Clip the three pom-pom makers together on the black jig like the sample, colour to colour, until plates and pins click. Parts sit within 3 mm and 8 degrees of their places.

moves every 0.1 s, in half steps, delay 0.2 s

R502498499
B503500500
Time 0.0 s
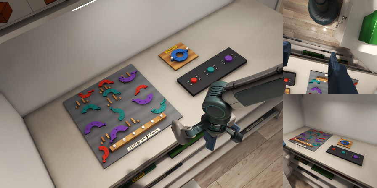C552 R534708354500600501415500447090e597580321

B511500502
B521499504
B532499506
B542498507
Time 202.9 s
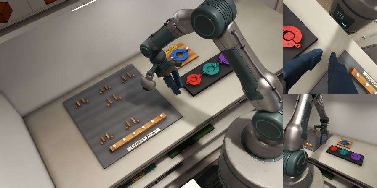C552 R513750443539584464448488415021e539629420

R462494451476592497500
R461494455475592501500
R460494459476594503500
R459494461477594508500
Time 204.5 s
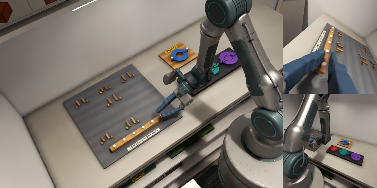C552 R490752418423549460444477579015e551627428

hold
R497500497
R492502493
R491506495
R494506498
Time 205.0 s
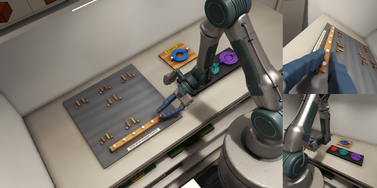C552 R490752418423549460444477580015e551628428

R500508500
R502508501
R502508499
R501508498
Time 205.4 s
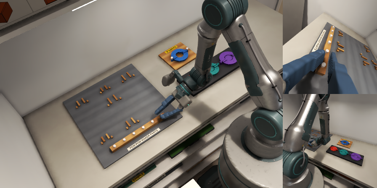C552 R488754417423549460444477580015e549629429

R503508497
R503506497
R503502497
hold
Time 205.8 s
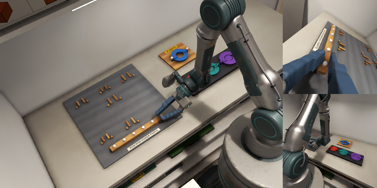C552 R488756417423549460444477579015e548631431

hold
R501500498500500500493
hold
hold
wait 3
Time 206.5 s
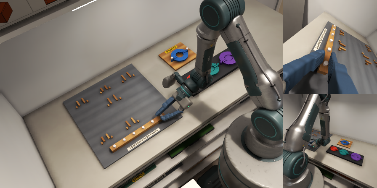C552 R489756417423549459444477580015e548631431

hold
hold
R500500500500500500497
hold
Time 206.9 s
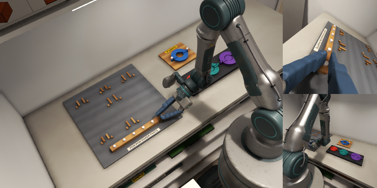C552 R489756417423549459444477580010e548631431

hold
R501486498
R502470499
R504454499
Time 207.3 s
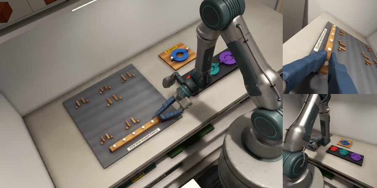C552 R489756417423548459444477580009e548631431

R508448507500502500500
R523454530500508500500
R542464554500514500500
R563480585499522502500
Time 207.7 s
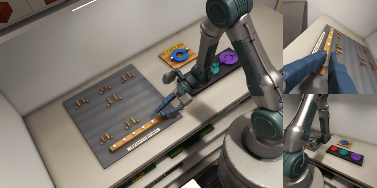C552 R489748418422549460444477580009e553625426

R578492604499526502500
R585498615500530500500
R585498615500530500500
R581498609500528500500
